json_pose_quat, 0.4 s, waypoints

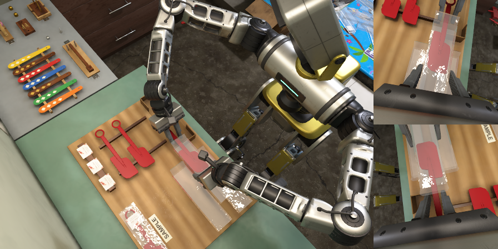R 436 -152 85, -2 50 -86, 100 4 0, 26. L 431 5 89, 2 -50 -87, -100 -4 0, 62. Base. Camera 713 214 1065, -31 -35 -88, -80 60 4
{"right": {"position": [0.436, -0.152, 0.085], "rotation": [0.188, -0.667, -0.698, -0.179], "gripper": 0.026}, "left": {"position": [0.431, 0.005, 0.089], "rotation": [0.179, 0.698, -0.668, 0.187], "gripper": 0.062}, "base": [0.000, 0.000, 0.000]}

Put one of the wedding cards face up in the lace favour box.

{"right": {"position": [0.441, -0.156, 0.119], "rotation": [0.187, -0.676, -0.689, -0.183]}, "left": {"position": [0.430, 0.005, 0.089], "gripper": 0.058}}
